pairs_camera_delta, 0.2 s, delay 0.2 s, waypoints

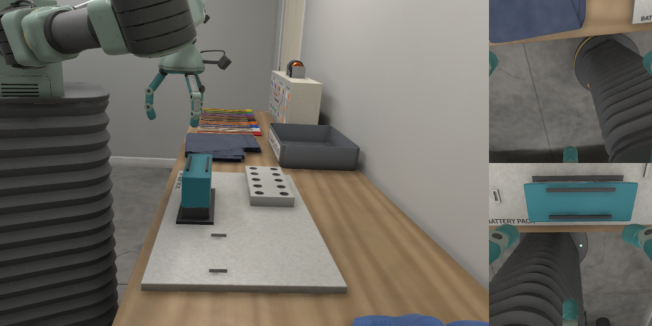R -137 -105 815, -6 95 31, -46 25 -85, 109, tips 0 -63 146, 54 31 147, -54 31 147. L -215 -336 1172, -6 95 30, 47 30 -83, 142, tips 0 82 147, 71 -41 147, -71 -41 147. Base. Camera 379, 6 -95 -30

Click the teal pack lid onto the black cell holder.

R: position x=-24 y=-15 z=+1 rotation rx=+0.0 ry=+0.1 rz=+0.3 grip=+1 thumb thumb_x=+0 thumb_y=+0 thumb_z=+0 index index_x=+0 index_y=+0 index_z=+0 middle middle_x=+0 middle_y=+0 middle_z=+0 | L: position x=+0 y=+0 z=+0 rotation rx=+0.0 ry=+0.0 rz=-0.1 | base forward=+0 left=+0 turn_left=+0.0
